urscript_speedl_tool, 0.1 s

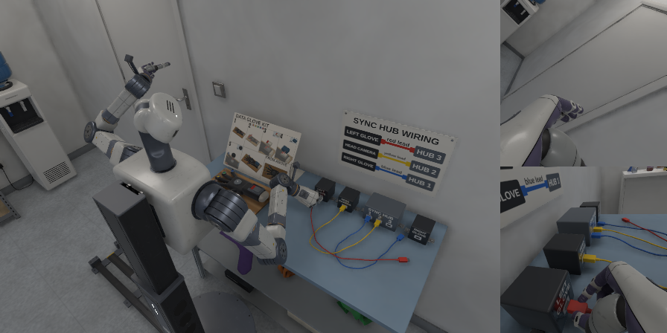R 220 1032 1043, 45 76 48, 73 0 -68, 4, tips 15 34 124, 15 60 126, 7 45 63, -10 43 56, -22 42 51. L -438 452 1341, 61 -3 79, 78 -18 -60, 96, tips 15 12 123, 21 -106 124, 4 -106 125, -13 -107 122, -28 -104 102. Base. Camera 1068, -6 62 79, 100 9 0

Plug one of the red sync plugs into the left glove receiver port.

speedl(in_tool([0.012, 0.012, 0.015, 0.00, 0.00, 0.00]), a=5) # right
rq_move(255) # right
set_thumb([0.012, 0.004, -0.004]) # right
set_index([0.004, -0.010, -0.010]) # right
set_middle([0.000, 0.000, 0.000]) # right
set_ring([0.000, 0.000, 0.000]) # right
set_little([0.000, 0.000, 0.000]) # right
speedl(in_tool([0.000, 0.000, 0.000, 0.00, 0.00, 0.00]), a=5) # left
rq_move(0) # left
set_thumb([0.000, 0.000, 0.000]) # left
set_index([0.000, 0.000, 0.000]) # left
set_middle([0.000, 0.000, 0.000]) # left
set_ring([0.000, 0.000, 0.000]) # left
set_little([0.000, 0.000, 0.000]) # left
set_base([0.000, 0.000, 0.00])
